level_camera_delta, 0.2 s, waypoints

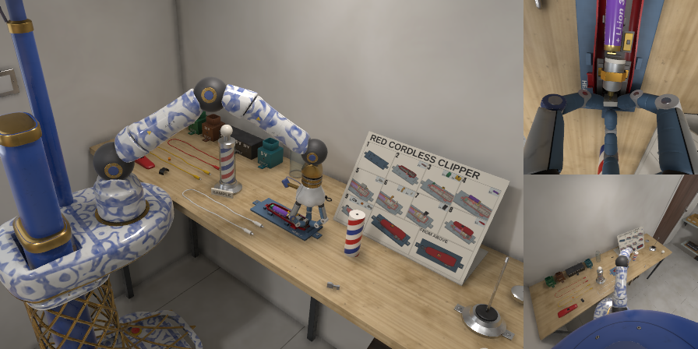R 154 846 1116, 0 100 0, 93 0 38, 16, tips 0 -18 133, 15 9 133, -10 6 131. Base. Camera 872, 1 52 86, 100 -1 0

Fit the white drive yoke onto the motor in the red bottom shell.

R500499500495501497485t500503498i497495497m500499500 B500500500
